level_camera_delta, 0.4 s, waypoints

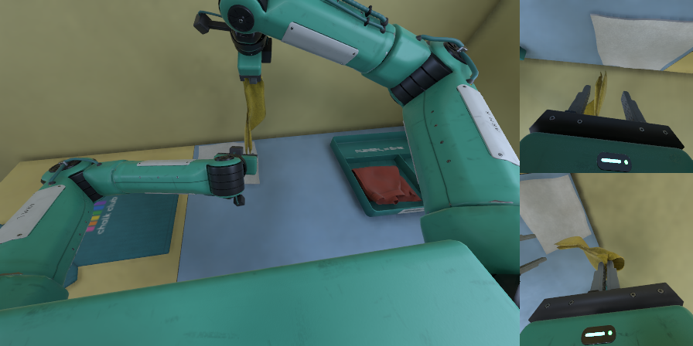R -18 211 491, 2 82 58, 2 -58 82, 4. L -59 412 389, 5 57 82, -100 0 7, 59. Base. Head -8 52. Camera 586, 0 79 61, 100 0 0

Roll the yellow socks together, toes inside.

R500501499500500500496 L504502510 B500500500 E498499
